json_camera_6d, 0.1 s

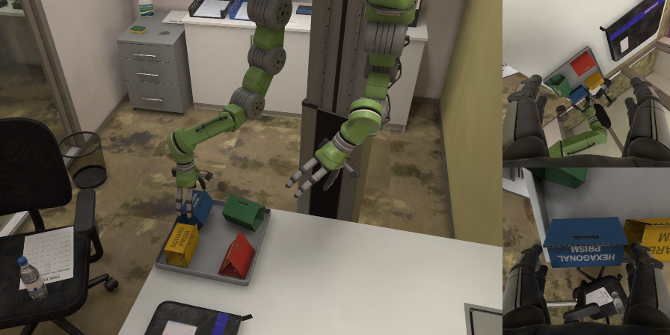R -208 113 1655, 5 77 64, -25 63 -74, 126, tips 19 -74 147, 18 74 147, -18 74 147, -18 -74 147. L 161 49 1317, -50 70 50, -63 10 -77, 126, tips 19 74 147, 18 -74 147, -18 -74 147, -18 74 146. Base. Camera 1250, -2 -76 -64
{"right": {"position": [-0.208, 0.113, 1.655], "rotation": [0.966, 0.124, -0.226, -0.253, 0.627, -0.737], "gripper": 0.126, "thumb": [0.019, -0.074, 0.147], "index": [0.018, 0.074, 0.147], "middle": [-0.018, 0.074, 0.147], "ring": [-0.018, -0.074, 0.147]}, "left": {"position": [0.161, 0.049, 1.317], "rotation": [0.595, 0.704, -0.387, -0.626, 0.104, -0.773], "gripper": 0.126, "thumb": [0.019, 0.074, 0.147], "index": [0.018, -0.074, 0.147], "middle": [-0.018, -0.074, 0.147], "ring": [-0.018, 0.074, 0.146]}, "base": [0.000, 0.000, 0.000]}

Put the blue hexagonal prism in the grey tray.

{"right": {"position": [-0.209, 0.094, 1.640], "rotation": [0.966, 0.123, -0.227, -0.253, 0.628, -0.736], "gripper": 0.126, "thumb": [0.019, -0.074, 0.147], "index": [0.018, 0.074, 0.147], "middle": [-0.018, 0.074, 0.147], "ring": [-0.018, -0.073, 0.147]}, "left": {"position": [0.161, 0.049, 1.317], "rotation": [0.596, 0.704, -0.387, -0.626, 0.104, -0.773], "gripper": 0.126, "thumb": [0.019, 0.074, 0.147], "index": [0.018, -0.074, 0.147], "middle": [-0.018, -0.074, 0.147], "ring": [-0.018, 0.074, 0.146]}, "base": [0.000, 0.000, 0.000]}
